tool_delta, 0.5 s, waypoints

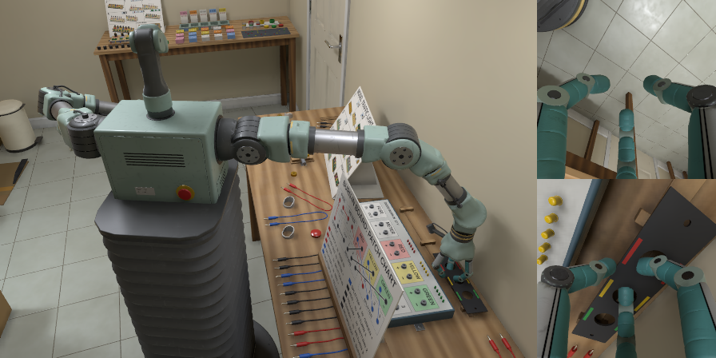R 495 991 873, 0 100 1, 99 0 14, 25, tips 0 -21 146, 17 9 146, -18 10 146. L -504 939 1418, 0 100 0, -99 0 14, 41, tips 0 29 146, 25 -14 146, -25 -14 146. Base. Camera 1016, -2 58 81, 100 4 0

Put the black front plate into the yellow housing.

R500492372500500500485t500504498i491497496m508496496 L500500500t500500500i500500500m500500500 B500500500
